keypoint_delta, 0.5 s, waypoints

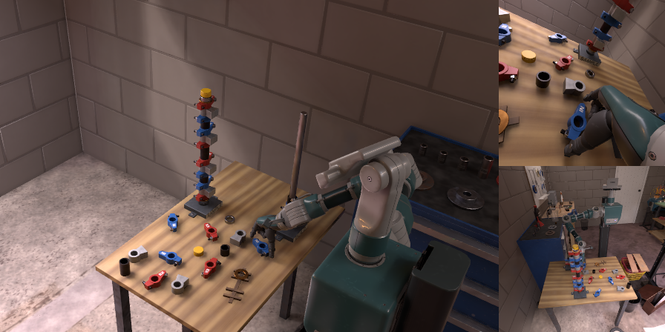R 120 1225 1334, -12 99 -8, -57 -1 82, 67, tips 15 -9 124, 15 102 125, 6 43 74, -10 40 66, -21 39 59. Base. Camera 1248, 4 57 82, 100 -6 0

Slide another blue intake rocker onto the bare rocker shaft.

R498502497488499518512499487t500514501i500487501m500501499r500500500l500501500 B500500500
